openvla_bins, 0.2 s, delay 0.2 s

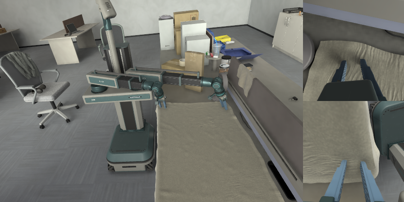R 94 45 1481, 23 62 75, -92 -12 38, 30. L 555 46 1386, 43 71 56, 27 49 -83, 31. Camera 848, -10 -84 -53

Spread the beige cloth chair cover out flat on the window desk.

129 129 125 128 128 128 99 128 129 125 128 128 128 98
